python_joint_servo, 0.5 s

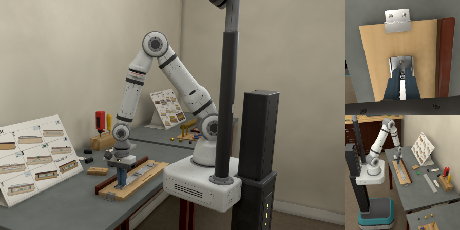R joints -42 32 134 0 14 119, 334 249 38, 0 0 -100, 97 23 0, 8. Torso joints 581. Base. Camera -566 1136 587, 58 -79 -20, -80 -59 3
arm.servo_j([-0.738, 0.559, 2.336, 0.000, 0.252, 2.078])
arm.gripper.move(0.008)
torso.move(0.581)
base.move(0.000, 0.000, 0.000)

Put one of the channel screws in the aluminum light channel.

arm.servo_j([-0.742, 0.564, 2.333, -0.002, 0.247, 2.084])
arm.gripper.move(0.000)
